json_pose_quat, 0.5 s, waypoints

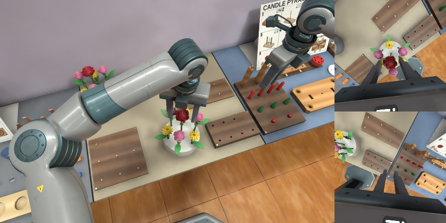R 591 -343 247, 1 0 -100, 31 -95 0, 26. L 577 -32 216, 0 0 -100, -51 -86 0, 65. Base. Camera 298 90 793, 47 -12 -88, -29 -96 -2
{"right": {"position": [0.591, -0.343, 0.247], "rotation": [0.000, -0.988, -0.157, -0.005], "gripper": 0.026}, "left": {"position": [0.577, -0.032, 0.216], "rotation": [0.001, -0.965, 0.262, -0.001], "gripper": 0.065}, "base": [0.000, 0.000, 0.000]}

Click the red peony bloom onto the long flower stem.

{"right": {"position": [0.592, -0.343, 0.247], "rotation": [-0.002, -0.988, -0.156, -0.005]}, "left": {"position": [0.579, -0.034, 0.265], "rotation": [-0.001, -0.965, 0.262, -0.001], "gripper": 0.099}}
